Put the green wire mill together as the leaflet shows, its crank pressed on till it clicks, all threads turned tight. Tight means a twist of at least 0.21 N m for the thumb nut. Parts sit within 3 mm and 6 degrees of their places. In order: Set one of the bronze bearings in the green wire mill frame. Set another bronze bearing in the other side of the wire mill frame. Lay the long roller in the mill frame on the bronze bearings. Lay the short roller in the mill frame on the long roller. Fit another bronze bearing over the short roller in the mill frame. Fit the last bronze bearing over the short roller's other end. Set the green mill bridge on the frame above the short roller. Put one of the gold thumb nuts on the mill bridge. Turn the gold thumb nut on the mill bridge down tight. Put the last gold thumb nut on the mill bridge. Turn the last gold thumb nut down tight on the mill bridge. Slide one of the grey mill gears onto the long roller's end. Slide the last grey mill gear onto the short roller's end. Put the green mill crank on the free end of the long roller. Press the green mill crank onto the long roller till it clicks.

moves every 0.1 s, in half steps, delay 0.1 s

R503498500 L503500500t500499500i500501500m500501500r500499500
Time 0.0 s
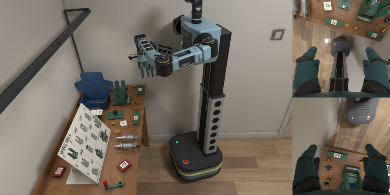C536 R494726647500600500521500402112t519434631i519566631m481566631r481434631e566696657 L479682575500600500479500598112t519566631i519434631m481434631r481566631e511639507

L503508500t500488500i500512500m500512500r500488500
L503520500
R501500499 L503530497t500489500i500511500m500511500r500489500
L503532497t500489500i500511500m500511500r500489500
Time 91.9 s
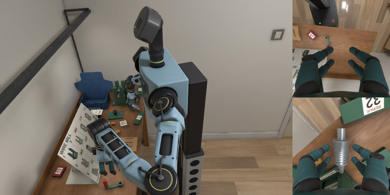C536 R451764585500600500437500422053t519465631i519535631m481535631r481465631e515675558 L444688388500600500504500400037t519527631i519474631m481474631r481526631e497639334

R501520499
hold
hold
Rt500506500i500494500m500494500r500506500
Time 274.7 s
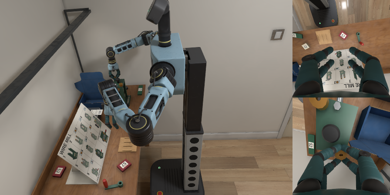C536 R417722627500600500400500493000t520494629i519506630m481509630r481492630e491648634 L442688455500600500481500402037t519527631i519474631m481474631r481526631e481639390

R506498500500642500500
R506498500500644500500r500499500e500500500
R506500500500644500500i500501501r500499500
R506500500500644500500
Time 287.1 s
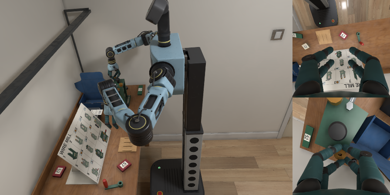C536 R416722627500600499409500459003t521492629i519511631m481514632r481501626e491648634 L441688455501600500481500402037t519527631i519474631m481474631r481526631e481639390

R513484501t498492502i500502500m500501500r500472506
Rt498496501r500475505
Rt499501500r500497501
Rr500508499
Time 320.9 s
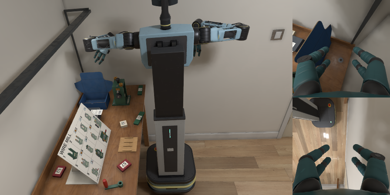C536 R580688641500600500503500600055t518465631i519536631m481535631r481464631e643637597 L378698659434574484474497596057t519537631i519463631m481463631r481537631e393637597

L490650499e522552538
L500654497
L503654497
L505654497
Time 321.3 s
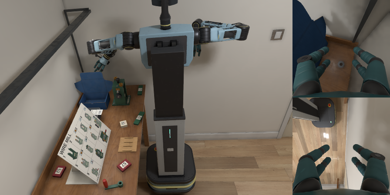C536 R580688641500600500503500600055t518465631i519536631m481535631r481464631e643637597 L374722660431571485478500598057t519537631i519463631m481463631r481537631e397646603

L504648498503502500500
L504636498
L504610498
L505580497
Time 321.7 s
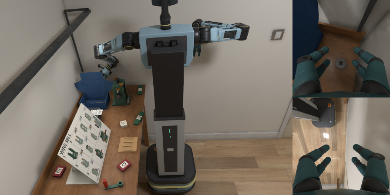C536 R580688641500600500503500600055t518465631i519536631m481535631r481464631e643637597 L374747660431571485479500598057t519537631i519463631m481463631r481537631e405658610

L505546497
hold
hold
hold
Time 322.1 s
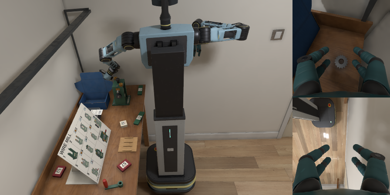C536 R580688641500600500503500600055t518465631i519536631m481535631r481464631e643637597 L375757659431571486479499598057t519537631i519463631m481463631r481537631e410665612

hold
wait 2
L499514499
L499528499499500501500
L497536497
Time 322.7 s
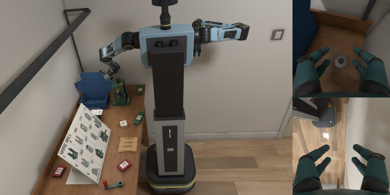C536 R580688641500600500503500600055t518465631i519536631m481535631r481464631e643637597 L374759659431571486479499598057t519537631i519463631m481463631r481537631e410665612

L497536497
L494532497
L494528497
L494518497
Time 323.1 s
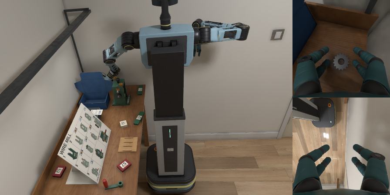C536 R580688641500600500503500600055t518465631i519536631m481535631r481464631e643637597 L374765659431571485479500598057t519537631i519463631m481463631r481537631e416670615

L497508497500500500500
hold
Lt500494500i500506500m500506500r500494500
Lt500488500i500512500m500512500r500488500
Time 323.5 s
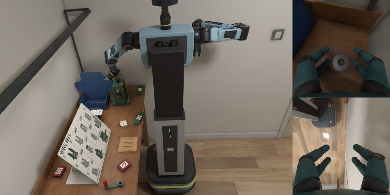C536 R580688641500600500503500600055t518465631i519536631m481535631r481464631e643637597 L373767659431571485479500598056t519536631i519464631m481464631r481537631e418672616

Lt500488500i500512500r500488500
Lt500496499i500507499m500507499r500493499
Lt500486496i500521494m500522493r500479494
Lt500478491i500533485m500535484r500466485
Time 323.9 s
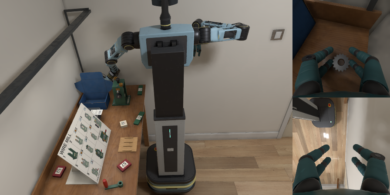C536 R580688641500600500503500600055t518465631i519536631m481535631r481464631e643637597 L373767659431571485479500598031t519524630i519476630m481473631r481527631e418672616

Lt500476490i500534483m500539481r500462482
Lt500509503i500489504m500502500r500498500
Lr500498501
Lm500503501r500497501
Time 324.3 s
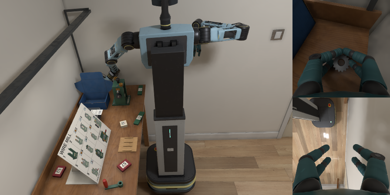C536 R580688641500600500503500600055t518465631i519536631m481535631r481464631e643637597 L373767659431571485479500598005t519514628i519493625m481473631r481527631e418672616

Lt500506502
Li500495501m500505500r500495500
Lm500506499r500494499
Lm500507499
Lr500493499
L504490498m500508498
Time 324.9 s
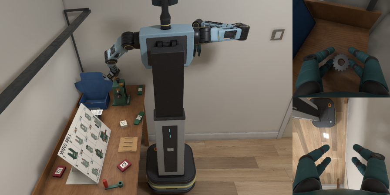C536 R580688641500600500503500600055t518465631i519536631m481535631r481464631e643637597 L373767659431571485479500598032t519524631i519476631m481473632r481527632e418672616

L508472500m500508498r500492498
L517452499m500509498
L527436497r500491498
L542420495m500510497
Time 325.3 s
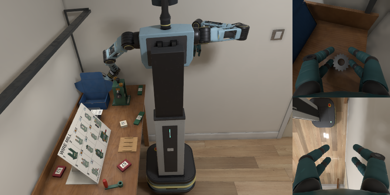C536 R580688641500600500503500600055t518465631i519536631m481535631r481464631e643637597 L375762660431571485479500598032t519524631i519476631m481473632r481527632e413667613

L559406491r500490498
L573394487m500511497r500490497
L580388486r500489497
L587388484m500511497
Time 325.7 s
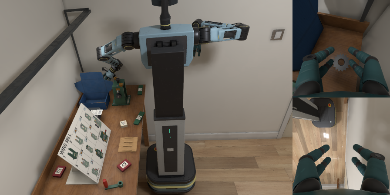C536 R580688641500600500503500600055t518465631i519536631m481535631r481464631e643637597 L384747658431571486480499598032t519524631i519476631m481473632r481527632e404658609

L594394482m500512497r500488497
L605406481
L616422478m500513497r500487497
L628442477m500513496r500487496
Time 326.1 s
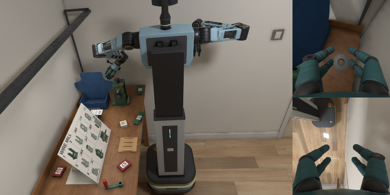C536 R580688641500600500503500600055t518465631i519536631m481535631r481464631e643637597 L398731656431571486480499598032t519524631i519476631m481473632r481527632e401654607

L636462474m500514496e532516545
L640478475r500486496e545516561
L643490475m500515496e557514575
L643496475r500485496e569506585
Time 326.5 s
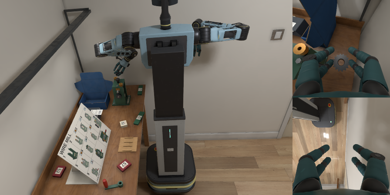C536 R580688641500600500503500600055t518465631i519536631m481535631r481464631e643637597 L420724652431571486479499598032t519524631i519476631m481474631r481526631e405655613

L643498475e579496592
L637498475m500516495e587490591
L630496477r500484496e591492581
L612496480m500517495e586494566
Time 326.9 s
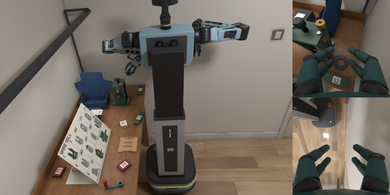C536 R580688641500600500503500600055t518465631i519536631m481535631r481464631e643637597 L443724649431571486480500598032t519524631i519476631m481474631r481526631e417656627

L585498482r500483495e571490550
L555500487m500517495e549490533
L528500493r500482495
Lm500518495
